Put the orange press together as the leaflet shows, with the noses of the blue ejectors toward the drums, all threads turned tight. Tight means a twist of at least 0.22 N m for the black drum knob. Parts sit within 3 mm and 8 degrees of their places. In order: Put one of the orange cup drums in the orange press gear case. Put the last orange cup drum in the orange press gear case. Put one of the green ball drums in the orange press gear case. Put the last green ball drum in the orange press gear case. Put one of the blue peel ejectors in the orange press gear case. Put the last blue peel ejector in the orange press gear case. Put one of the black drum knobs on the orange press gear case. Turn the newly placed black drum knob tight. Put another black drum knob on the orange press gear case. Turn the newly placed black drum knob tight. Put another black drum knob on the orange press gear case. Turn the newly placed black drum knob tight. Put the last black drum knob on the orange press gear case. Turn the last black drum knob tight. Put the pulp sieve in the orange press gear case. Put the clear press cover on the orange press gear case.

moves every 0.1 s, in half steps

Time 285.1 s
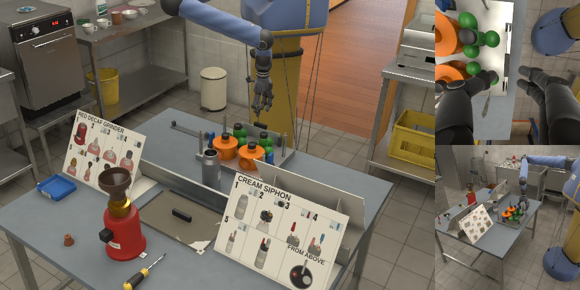C533 R548749713502600503556497582041t500467676i515531678m485531678e448626734

R504498503
hold
hold
hold
B502498500
B508492500
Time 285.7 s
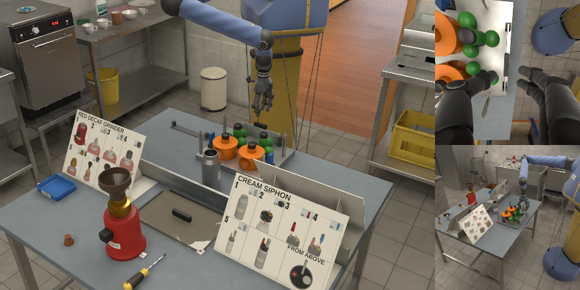C533 R548749713502600503556497582041t500467676i515531678m485531678e448626733

B517484500
B525476499
B531468499
B537463500
B541460500
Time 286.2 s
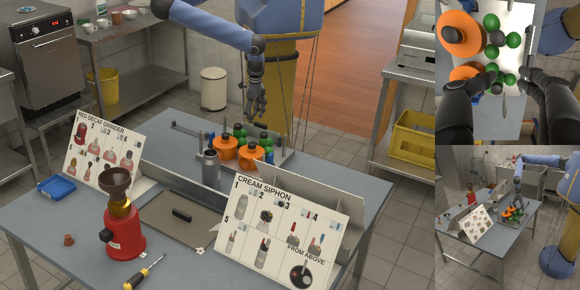C533 R536750696502600503557497582041t500467676i515531678m485531678e436626717

B542458499
B540459499
B538462499
B534467500
B528473500
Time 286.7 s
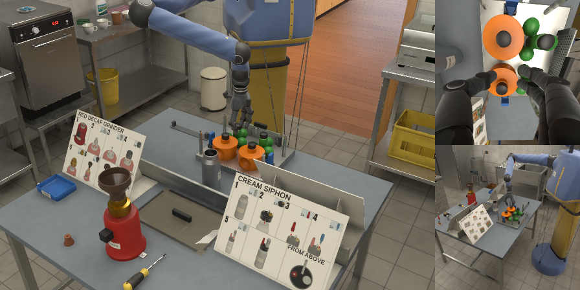C533 R519750671502600503557496582041t500467676i515531678m485531678e420626693

B520480500
B511489500
hold
hold
hold
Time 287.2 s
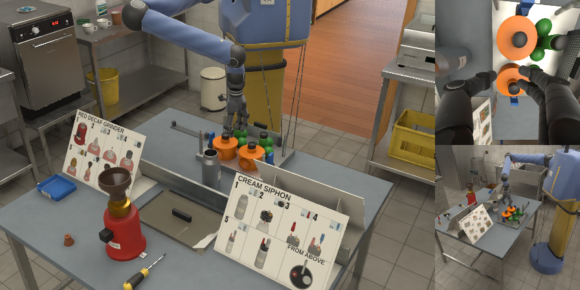C533 R515749666502600503557497582041t500467676i515531678m485531678e415626686

hold
hold
hold
R500498502
hold
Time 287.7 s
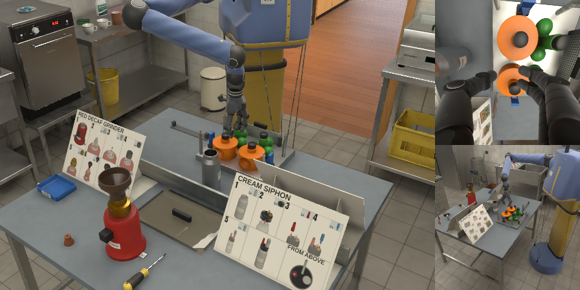C533 R515750665502600503557497582041t500467676i515531678m485531678e415626687

hold
hold
R498476496
R490454485
R473444457
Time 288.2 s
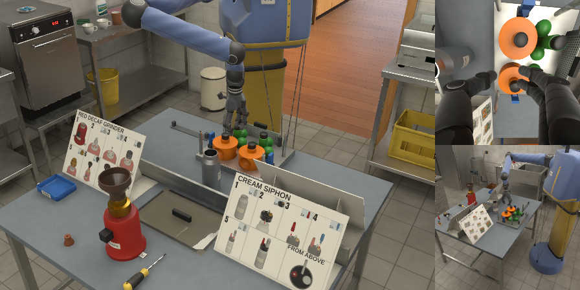C533 R514746664502600503557497582041t500467676i515531678m485531678e414624688

R455448429
R443462408e480476517
R433476395498500502500e487482512
R430488392e495492507
R430494392e500494498
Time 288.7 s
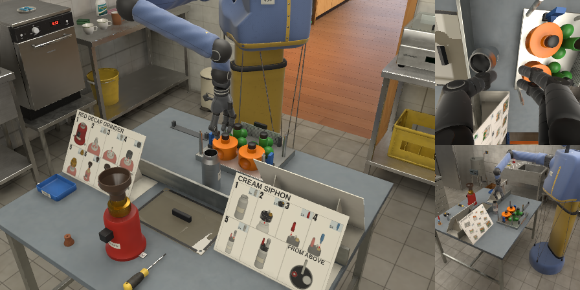C533 R498737638502600503557497582042t500467676i515531678m485531678e410618691

R430498392e505498493
R430494392e512492486
R428494392496500502500
R430494392e531474472
R428500392e536480467
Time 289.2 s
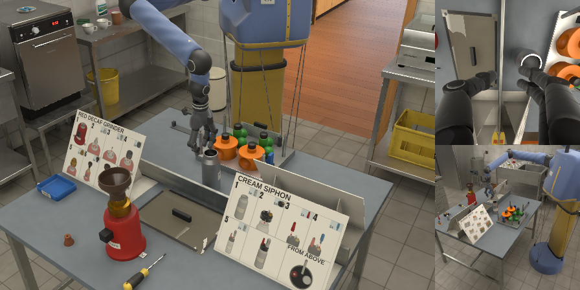C533 R480737611501600503557497582042t500467676i515531678m485531678e414614687

R432502391e542498463
R433524397496500502500e551520458
R438548405e563534452
R451580425e565556456
R468604450494500503500e558570461
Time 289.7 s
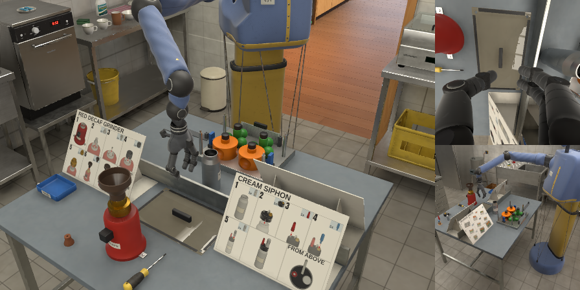C533 R462744582502600503557497582042t500467676i515531678m485531678e429619676

R483616474
R493616493495500505500
R500600502
R503580506
R503558506
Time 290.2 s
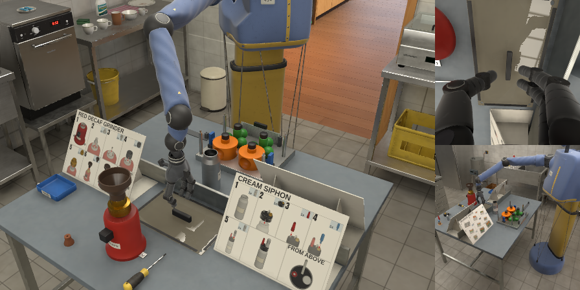C533 R458776576500600501557499582042t500467676i515531678m485531678e438636672

R505538505
R504516503
hold
R500496504
hold
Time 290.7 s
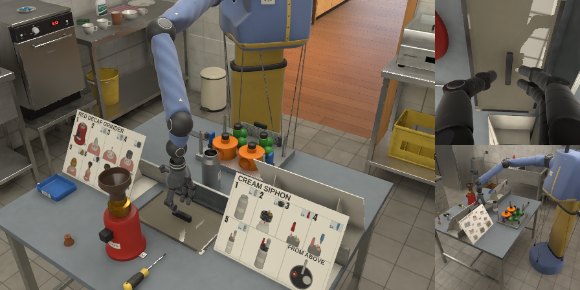C533 R458781577500600500557500582042t500467676i515531678m485531678e440639671

hold
hold
R504514502t500504500i500495500m500495500
R508530503
R506540503t500504500i500495500
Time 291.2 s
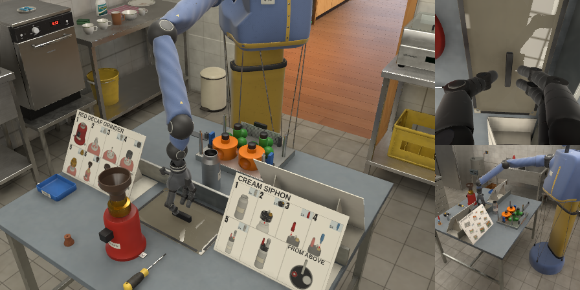C533 R459785576500600500557500582036t500470676i515528678m485528678e442642671

R504542503t500504500i500495500m500495500
R502534504t500504500i500495500m500495500
R500524504498500500500t500504500i500495500
R500510504t500504500i500495500m500495500
R502500504t500504500i500495500m500495500
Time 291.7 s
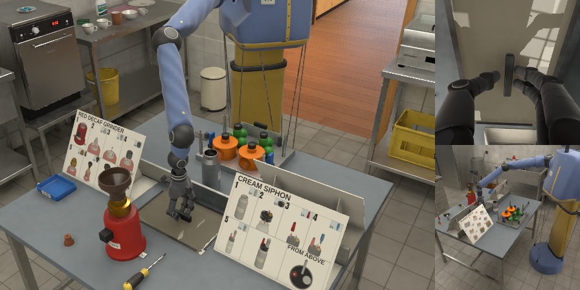C533 R459794577500600500557500582023t500475676i515521678m485522678e445648670

Rt500504500i500495500
Rt500504500i500495500m500495500
Rt500504501i500501500m500499500
Rt500504501i500501500m500501500
Rt500504500
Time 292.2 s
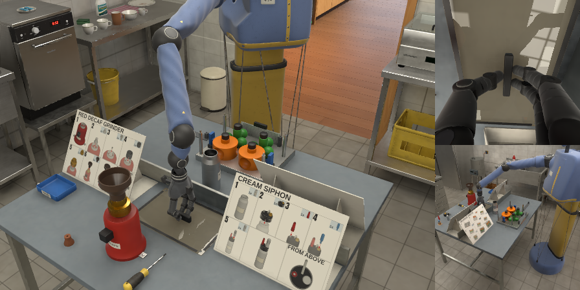C533 R459794576500600500557500582015t500482677i515519678m485519678e445648670

Rt500504498i500496499m500496499
Rt500511495i500489497m500489497
Rt500518491i500483494m500484494
Rt500521490i500483493m500483493
Rt500521490i500483493
Rm500484494
hold
R500492504
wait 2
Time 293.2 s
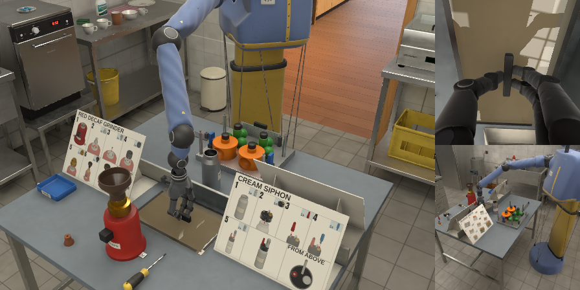C533 R459794577500600500557500582010t500483676i515516678m485516678e445648671

hold
R502470504
R502444504
R500412502
R500388504
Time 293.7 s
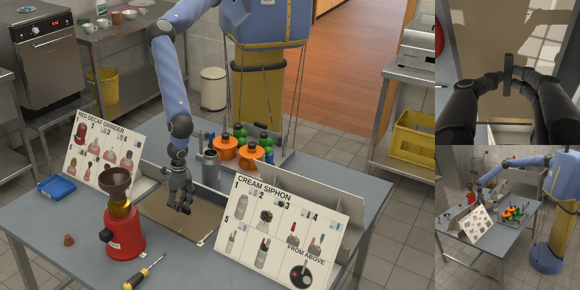C533 R459781577500600499557501582010t500484676i515516678m485516678e439641672

R502370504
R502366504
R502362502
R502364502e490436501
R504362502502500498500
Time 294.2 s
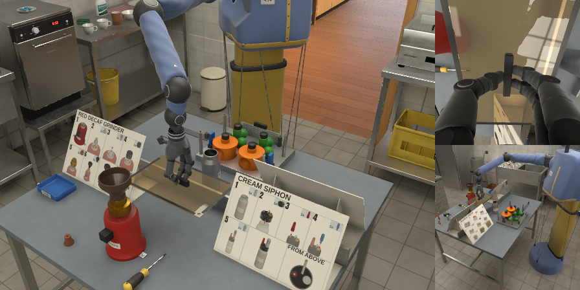C533 R459746577500600499557501582010t500484676i515516678m485516678e429622676

R502364504
R505370509
R514384518e500448502
R531416543e491442511
R549446571e484442518
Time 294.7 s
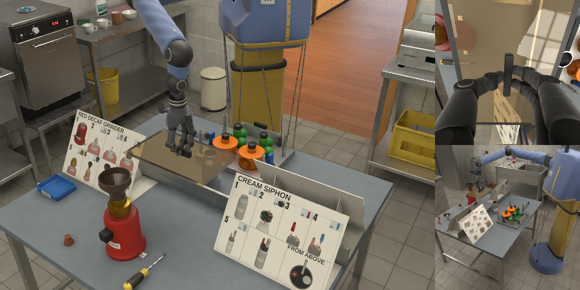C533 R463718583500600499557501582010t500484676i515516678m485516678e422605682

R562476595e475458525
R570494608e471486526
R572508614e469504526
R572512612e474512521
R574510612e484510514
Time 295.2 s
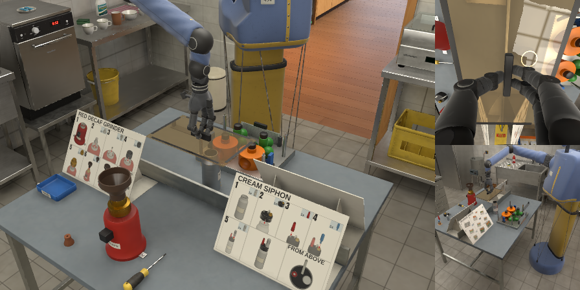C533 R481719612500600498557502582010t500484676i515516678m485516678e413600690

R576510612
R576510612
R574510612
R574512614e505508495
R574510610
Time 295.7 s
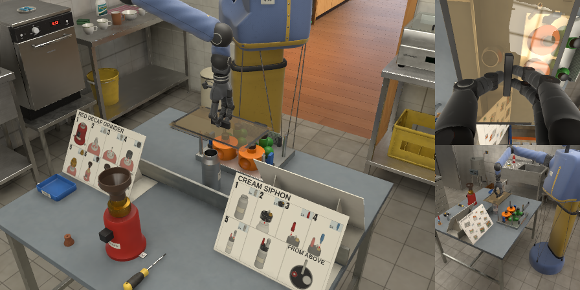C533 R500723642500600498557502582010t500484676i515516678m485516678e410602692

R574510612
R572512612
R574514610t500520491m500483493e527512475
R571522606e536514467
R559542590502500500500e540528465
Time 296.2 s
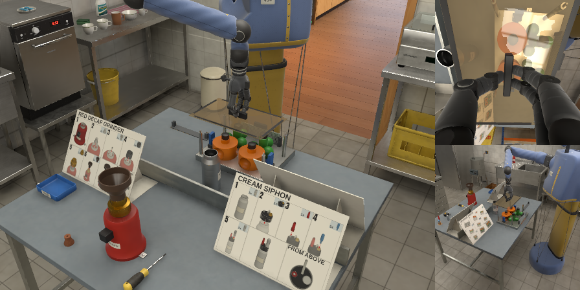C533 R519729671500600499557501582010t500484676i515516678m485516678e418604685

R547562571e538546467
R525570541e520550481
R508566515e507548493
R500552504e500538498
R500532504e496524500
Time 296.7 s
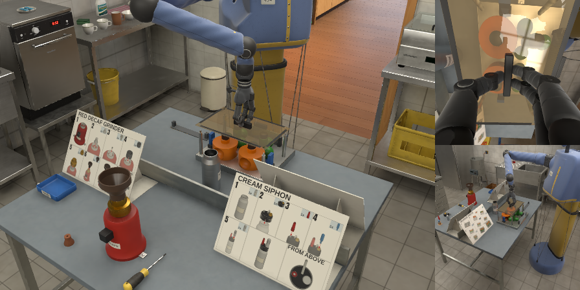C533 R523747678500600500557500582010t500484676i515516678m485516678e425616678

R502512502
hold
hold
hold
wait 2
R500496502
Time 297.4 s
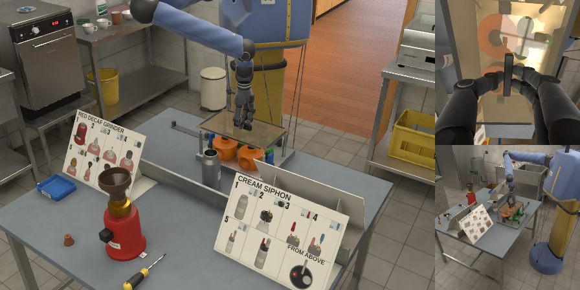C533 R523748678500600500557500582010t500484676i515516678m485516678e425617678

hold
hold
R502496504
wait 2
R502496502
R502502504502500500500
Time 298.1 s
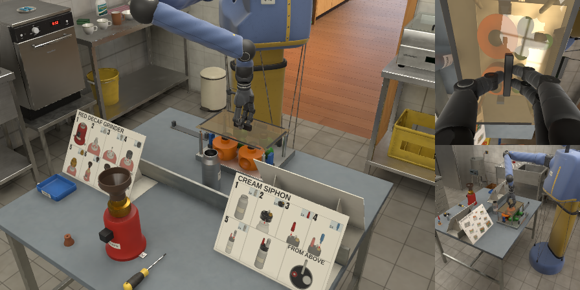C533 R523749678500600500557500582010t500484676i515516678m485516678e425617678

R502506504504500498500
R502506504504500498500
R502506504
R502506504
R502506504
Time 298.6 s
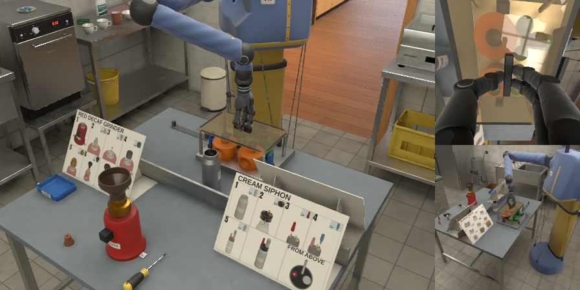C533 R524752678502600502557497582010t500484676i515516678m485516678e425619679

R502506504
R502506502
R500506502
R500506502
R502506504
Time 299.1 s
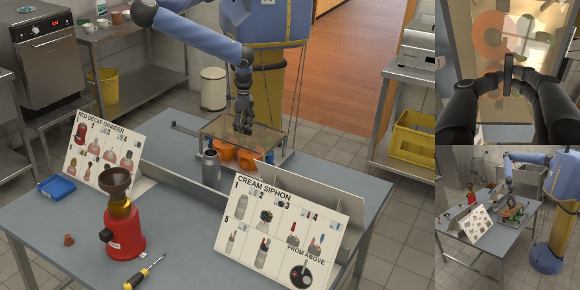C533 R524755678502600502557497582010t500484676i515516678m485516678e425621679

R502506504
R502494502
Rt500519492
hold
hold
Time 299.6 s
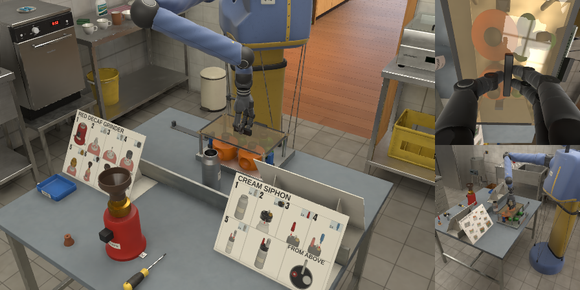C533 R524755678502600502557497582010t500484676i515516678m485516678e425622679

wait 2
Rt500516493i500485494m500485494
R500498504500502500500t500507498i500494498m500494498
Rt500499500i500501500m500501500
R502496504500500500500t500498500i500502500m500502500
R502496504t500497500i500503500m500503500
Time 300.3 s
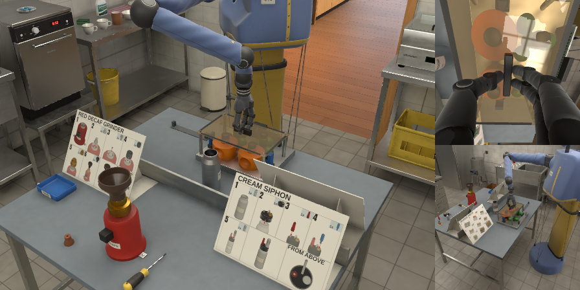C533 R524755678502600502557497582014t500481677i515518678m485518678e425622679

R502492504t500497500i500504500m500504500
R502476502t500490500i500510500m500510500
R502454502t500482500i500517500m500517500
R502428502t500476500i500524500m500523500
R504408502m500519500e487448512
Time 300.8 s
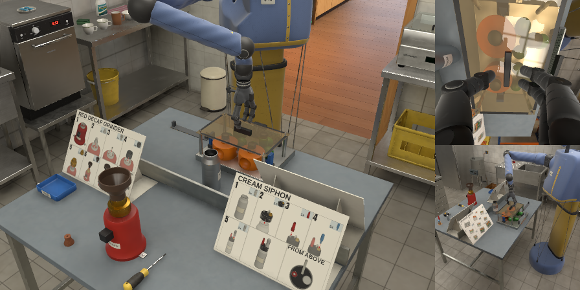C533 R523743678502600502557497582056t500460677i515538678m485538678e423617680

R504398503e484440514
R502398502t500496500e488442516
R502412502e486450516
R502428502e490460513
R504448502e497466508
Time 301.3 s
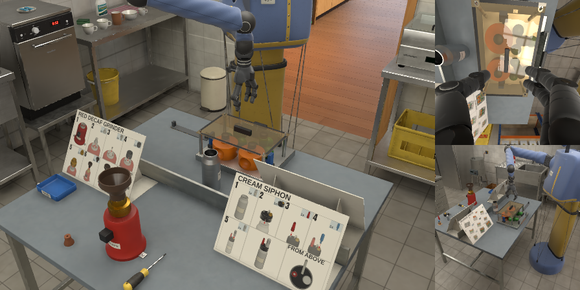C533 R523720678502600501557498582069t500453677i515545678m485545678e420602683

R504466502e499468506
R504484502e498482504
R502492502
hold
hold
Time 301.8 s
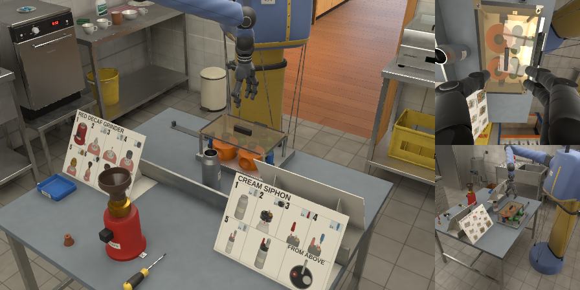C533 R524718678502600502557497582069t500453677i515545678m485545678e421597684

hold
hold
hold
hold
hold
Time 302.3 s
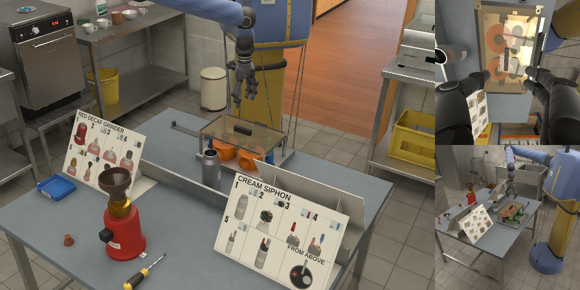C533 R524718678502600502557497582069t500453677i515545678m485545678e421597684

done
